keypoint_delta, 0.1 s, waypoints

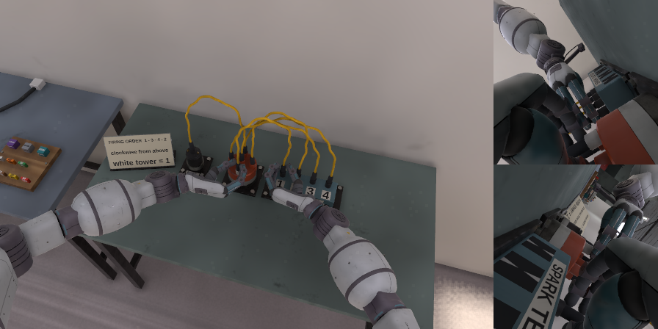R 103 1033 681, -5 0 100, -100 -1 -5, 19, tips 22 38 153, 34 77 154, 9 78 154. L -51 1018 680, 68 -1 74, -74 0 68, 20, tips 22 -38 154, 33 -78 154, 10 -78 154. Camera 1149, -1 83 56, 100 2 0

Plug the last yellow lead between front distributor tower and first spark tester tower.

R500501497495501500504501500t500500500i500500500m500498500 L499500498504500496497501502t500500499i501501500m500501500
